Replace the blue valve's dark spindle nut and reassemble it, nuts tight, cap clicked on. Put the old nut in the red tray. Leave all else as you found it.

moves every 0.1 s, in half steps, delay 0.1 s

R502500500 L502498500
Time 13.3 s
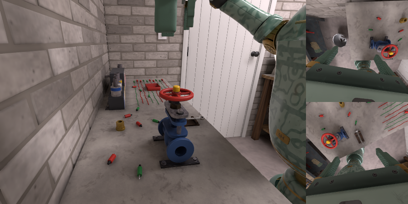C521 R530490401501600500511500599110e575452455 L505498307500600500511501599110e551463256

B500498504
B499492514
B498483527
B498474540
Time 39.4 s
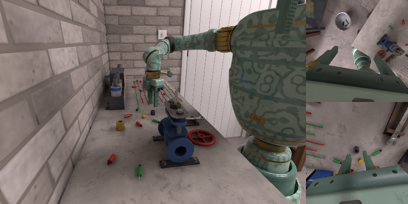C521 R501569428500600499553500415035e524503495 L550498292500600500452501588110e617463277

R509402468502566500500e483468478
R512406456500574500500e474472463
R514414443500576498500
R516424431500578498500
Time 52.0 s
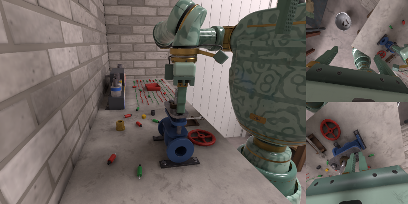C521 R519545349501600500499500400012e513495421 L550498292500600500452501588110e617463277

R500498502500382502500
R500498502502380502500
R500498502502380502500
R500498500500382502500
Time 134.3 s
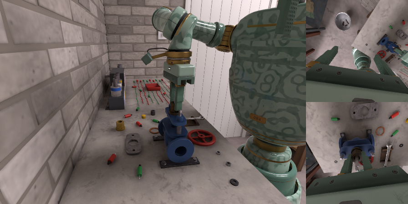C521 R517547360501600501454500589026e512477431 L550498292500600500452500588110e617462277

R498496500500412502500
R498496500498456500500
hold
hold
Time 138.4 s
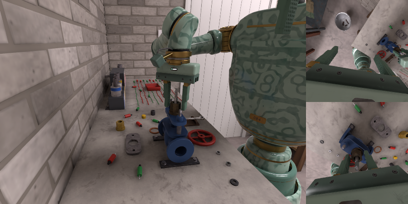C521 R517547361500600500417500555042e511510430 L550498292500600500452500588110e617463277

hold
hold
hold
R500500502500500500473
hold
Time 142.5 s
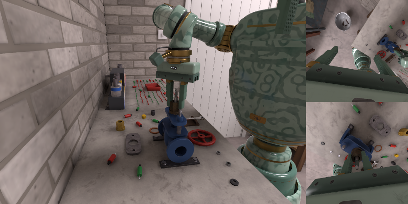C521 R517546360500600500416500554026e513476431 L550498292500600500452500588110e617463277

hold
hold
R500498502500500500516
hold
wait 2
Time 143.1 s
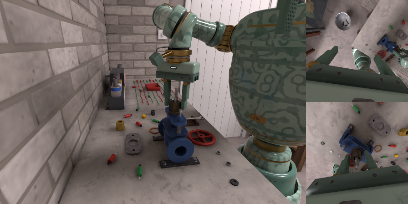C521 R517546361500600500416500554042e513476431 L550498292500600500452501588110e617463277

R500498500500526500500
R500500500500574500500
R502500500500608500500e494520503
R502500500500618500500
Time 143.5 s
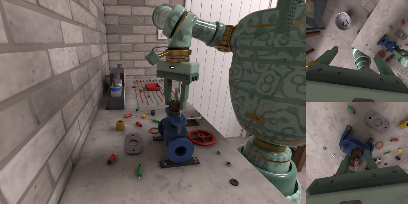C521 R517546360500600500432500574042e512476431 L550498292500600500452500588110e617463277

R502500502498620500500
R502500502498618500500
R502500500500618500500
R500500500500620500500
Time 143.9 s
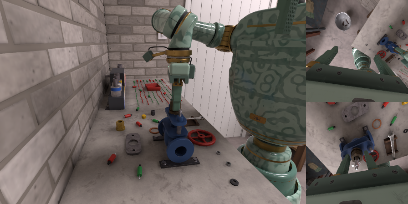C521 R517546361500600500526500597042e511481432 L550498292500600500452500588110e617463277

R502500500498620500500
R502498500498618500500
R500498500500618500500
R500500502500618500500
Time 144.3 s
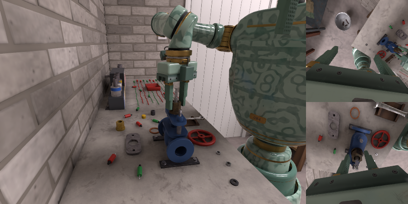C521 R517546360500600500587500550042e511483432 L550498292500600500452501588110e617463277

R500500500498618500500
R502498502498620500500
R502498502500620500500e496528503
R500500500500618500500
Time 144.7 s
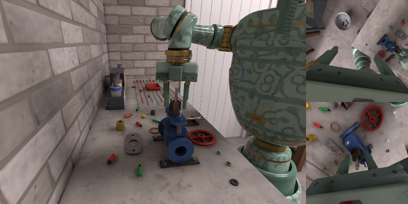C521 R517546360500600500593500463042e510487432 L550498292500600500452500588110e617463277

R500500500500618500500
R502500502500618500500
R502500502500618500500
R500498500500620500500
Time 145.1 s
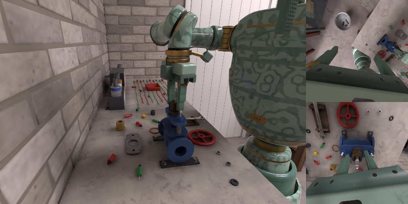C521 R517546361500600500529500404042e510493432 L550498292500600500452500588110e617463277

R500500500500620500500
R500500500500618500500
R502498502498618500500
R502498502498618500500
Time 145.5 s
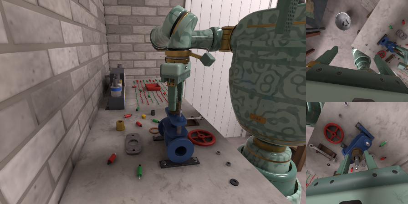C521 R517546360500600500444500417042e510498432 L550498292500600500452500588110e617463277

R500500502500618500500e503534493
R500500500500618500500
R502500500500618500500
R502498500500620500500
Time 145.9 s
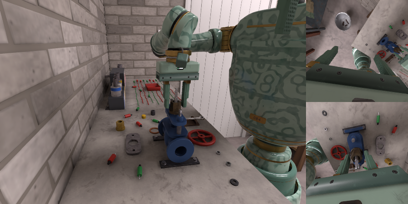C521 R517546361500600500400500493042e510505431 L550498292500600500452500588110e617463277

R502500502500592500500
R500500502500544500500
hold
hold
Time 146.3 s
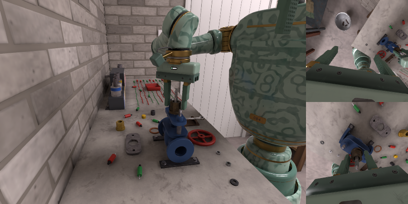C521 R517546361500600500416500555042e511509430 L550498292500600500452501588110e617463277

hold
hold
R500498500500500500473
hold
hold
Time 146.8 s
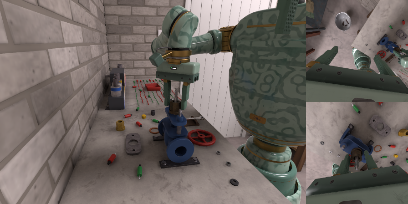C521 R517546361500600500416500554027e511509430 L550498292500600500452500588110e617463277

hold
R500498502500472500500
R500498502500426500500
R500498502500392500500
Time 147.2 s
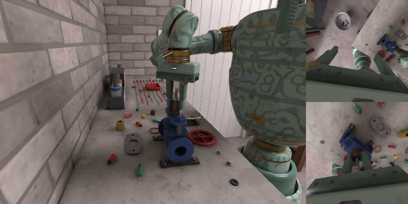C521 R517546361500600500409500541026e511507430 L550498292500600500452500588110e617463277

R500498502500382500500
R500498502500380500500
R500498502500380500500
R500498502500380502500e498476502
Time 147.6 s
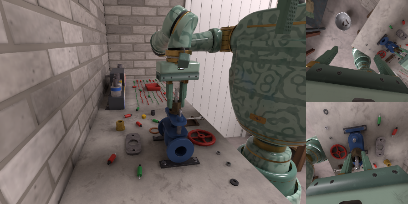C521 R517546361500600500406500466026e510502432 L550498292500600500452500588110e617463277

R500498502500380502500
R500498502500380502500
R500498500500380502500
R500498500500380502500
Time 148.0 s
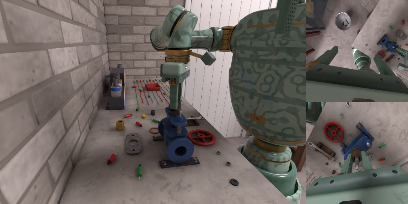C521 R517546360501600500479500402026e510495432 L550498292500600500452500588110e617463277

R500498500500380502500
R500498500500382502500
R500498500500382502500
R500498500500380502500
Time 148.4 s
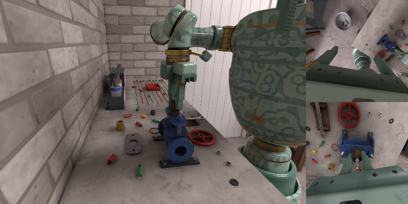C521 R517546360501600500554499416026e510491432 L550498292500600500452501588110e617463277

R500498500500380502500
R500498500500382502500
R500498500500382502500
R500498500500380502500
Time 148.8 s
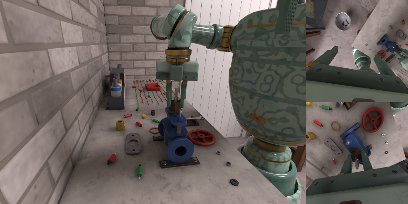C521 R517546360501600500600499501026e511484432 L550498292500600500452501588110e617463277

R500498500500380502500
R500498500500382502500
R500498500500382502500
R500498502500380502500
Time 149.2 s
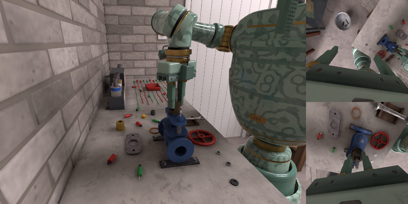C521 R517546360501600501570499571026e511481432 L550498292500600500452501588110e617463277

R500498502500380500500
R500498502500382500500
R500498502500382500500
R500498502500380500500
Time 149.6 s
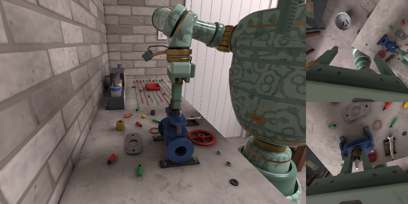C521 R517546360500600500477500597026e512477431 L550498292500600500452500588110e617463277

R500498502500380500500
R500498502500408500500
R500498502500456500500
hold
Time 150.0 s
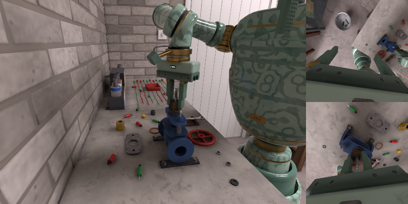C521 R517546360500600500417500556026e513475431 L550498292500600500452500588110e617463277

hold
R500498502500500500500
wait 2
R500498502500500500516
hold
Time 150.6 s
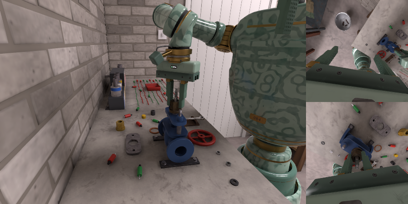C521 R517546360500600500416500554026e513475431 L550498292500600500452500588110e617463277

hold
hold
R500500500500528500500
R500500500500576500500
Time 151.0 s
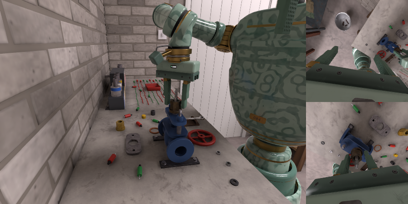C521 R517545361500600500417500556042e513475431 L550498292500600500452500588110e617463277

R502500500498608500500e495516505
R502498500498616500500
R502498502500618500500
R502498500500620500500
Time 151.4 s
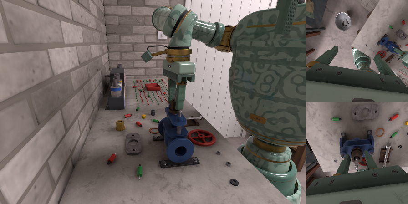C521 R517545360500600500481500598042e512478432 L550498292500600500452501588110e617463277

R500500500500620500500
R500500500498618500500
R502500500498618500500
R502498502500618500500e496520501
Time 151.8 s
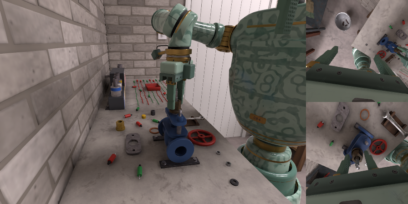C521 R517546360500600500565500576042e511480432 L550498292500600500452501588110e617463277

R502498502500620500500
R500500500498620500500
R500500500498618500500
R500500502500618500500
